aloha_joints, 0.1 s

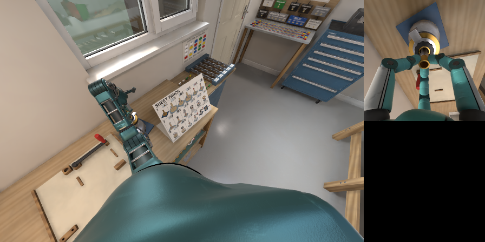R joints -18 46 85 -18 -94 -158, 617 136 217, 0 1 -100, -98 20 1, 16, tips 0 -17 151, 14 8 152, -13 7 152. Torso joints 685. Base. Camera 98 -24 768, 53 -19 -83, -33 -94 0
[-0.306, 0.797, 1.478, -0.313, -1.643, -2.755, 0.11, 0.000, -0.017, 0.151, 0.014, 0.008, 0.152, -0.013, 0.007, 0.152, 0.685, 0.000, 0.000, 0.000]

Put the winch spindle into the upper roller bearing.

[-0.307, 0.760, 1.474, -0.317, -1.596, -2.742, 0.01, 0.001, 0.003, 0.141, -0.006, -0.013, 0.136, 0.001, -0.004, 0.143, 0.685, 0.000, 0.000, 0.000]
